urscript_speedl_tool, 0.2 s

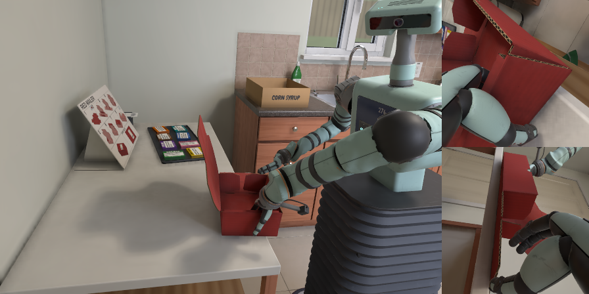R 189 548 1158, -89 43 -17, -3 -42 -91, 44, tips 13 11 104, 18 68 105, 3 68 105. L 119 533 748, -32 93 -17, 11 -14 -98, 30, tips 12 -18 104, 17 -61 105, 3 -60 105. Base. Camera 1359, 2 36 93, 100 -5 0

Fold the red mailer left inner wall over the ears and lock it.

speedl(in_tool([0.000, -0.002, 0.000, 0.00, 0.00, 0.00]), a=5) # right
rq_move(115) # right
set_thumb([0.000, 0.000, 0.000]) # right
set_index([0.000, 0.000, 0.000]) # right
set_middle([0.000, 0.000, 0.000]) # right
speedl(in_tool([0.002, -0.001, -0.005, -0.08, 0.14, 0.02]), a=5) # left
rq_move(162) # left
set_thumb([0.000, 0.000, 0.000]) # left
set_index([0.000, 0.000, 0.000]) # left
set_middle([0.000, 0.000, 0.000]) # left
set_base([0.000, 0.000, 0.00])
